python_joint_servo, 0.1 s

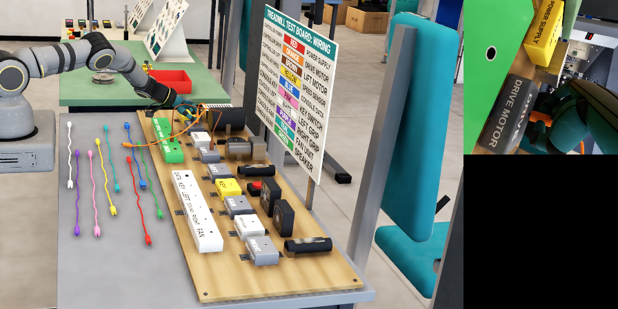R joints -22 76 31 59 56 -47 -129, 641 306 854, 61 -54 -58, 67 74 2, 1, tips 10 30 90, 15 48 92, 5 38 53. Torso joints 579. Base. Camera 219 -1596 1542, 26 89 -38, 97 -25 7
arm.servo_j([-0.388, 1.333, 0.544, 1.034, 0.970, -0.819, -2.259])
arm.gripper.move(0.001)
arm.move_thumb(0.010, 0.030, 0.090)
arm.move_index(0.015, 0.048, 0.092)
arm.move_middle(0.005, 0.038, 0.053)
torso.move(0.579)
base.move(0.000, 0.000, 0.000)

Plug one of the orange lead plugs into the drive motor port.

arm.servo_j([-0.385, 1.331, 0.543, 1.044, 0.973, -0.818, -2.262])
arm.gripper.move(0.000)
arm.move_thumb(0.018, 0.051, 0.076)
arm.move_index(0.020, 0.026, 0.076)
